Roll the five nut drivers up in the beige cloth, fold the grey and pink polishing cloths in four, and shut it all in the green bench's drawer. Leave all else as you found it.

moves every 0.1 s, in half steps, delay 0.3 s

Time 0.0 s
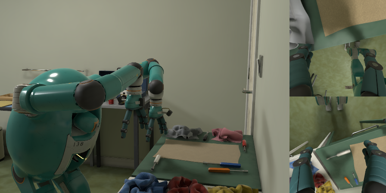C509 R491584564501600500555499584126t500425646i512574647m488574647e459536496 L514608628499600501445500416126t500575645i512426647m488426647e511531700

hold
R500494500 L500494500e500502502
R500480500e498496504 L502480500e500508508
R500462500498500498500e496486506 L502464500498500498500e500510512
R500450500e492468510 L500450500e500504512
R500440500498500498500e488456510 L500440500500500498500e498492508
R498448502e486460508 L500450500500500498500e498492504
R498456502500500498500e484460509 L500458500e498496504
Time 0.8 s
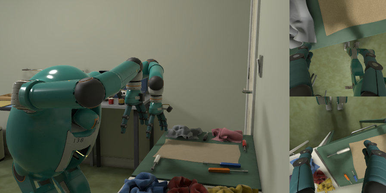C509 R491575564502600499555500584126t500425646i512574647m488574647e458531498 L515600628501600500445500416126t500575645i512426647m488426647e511532702

R500460500e480460509 L500462502e498496502
R500462500e478462511 L500462502500500500500e496494500
R498462500e477460515 L500460500e494492500
R498466500e475464515 L498464500e492494496
R500472500500500502500e471470519 L498470500502500502500e492496494
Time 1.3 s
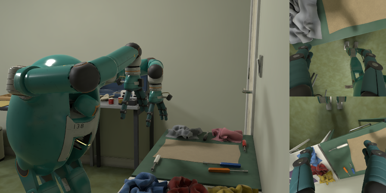C509 R491562564503600499555499584126t500425646i512574647m488574647e453520501 L515587628502600499445500416126t500575645i512426647m488426647e510529703

R502488498502500504500e469482521 L498486500e490502492
R502506498504500504500e480504513 L498502500502500504500
R502512498e496514502 L498510502502500504500
hold
hold
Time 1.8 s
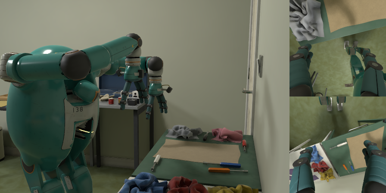C509 R490557564501600500554499584126t500425646i512574647m488574647e446514505 L514581628500600500445500416126t500575645i512426647m488426647e507529702

hold
hold
B504504505
B512510513
B521517522
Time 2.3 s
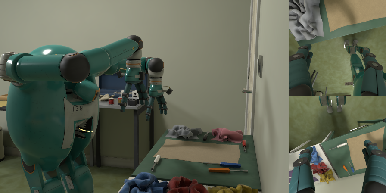C509 R491558564501600500555499584126t500425646i512574647m488574647e446515505 L514582628499600501445500416126t500575645i512426647m488426647e508529702

B528524530
B533530537
B537534541
B539535543
B539535543
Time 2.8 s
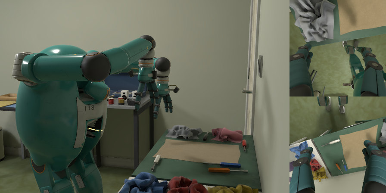C509 R506558571501600501548499588126t500425646i512574647m488574647e462515509 L525582637499600501452500412126t500575645i512426647m488426647e512529709

B537533541
B533529537
B527524531
B521518523
R496498499 B513511514
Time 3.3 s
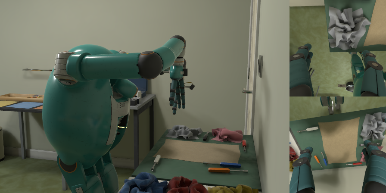C509 R540558595500600500533499595126t500425646i512574647m488574647e511515527 L547582663499600500467500405126t500575645i512426647m488426647e522529733

hold
hold
B500500500
E490504
E465515
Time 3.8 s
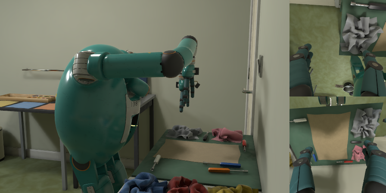C509 R548558603501600501528499596126t500425646i512574647m488574647e522515534 L552582671499600500472500404126t500575645i512426647m488426647e524529740

E431530
E402542
E388548
E395545
E422534
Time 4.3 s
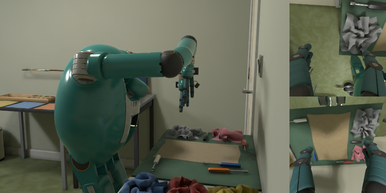C509 R548558603501600501528499596126t500425646i512574647m488574647e523515534 L552582671499600500472500404126t500575645i512426647m488426647e524529740

hold
hold
R500500500 L500500500
hold
hold
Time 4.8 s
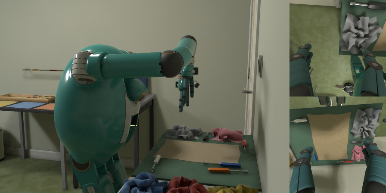C509 R548558603501600501528499596126t500425646i512574647m488574647e523515534 L552582671499600500472500404126t500575645i512426647m488426647e524529740

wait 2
R495504493500494500500t500507500i500493500m500493500 L505500491500494500500t500492500i500508500m500508500
R491508488500490500500t500512500i500488500m500488500e493492483 L511500485500490500500t500488500i500512500m500512500
R489510483500486500500t500511500i500489500m500489500e491486478 L517500478497486499500t500489500i500512500m500512500
R486510480500482500500t500509499i500490499m500490499e491490476 L521500472497484497500t500491500i500511500m500511500
R482514477500480500500t500507500i500489500m500489500e489502472 L522502468497480499500t500493500i500511500m500511500
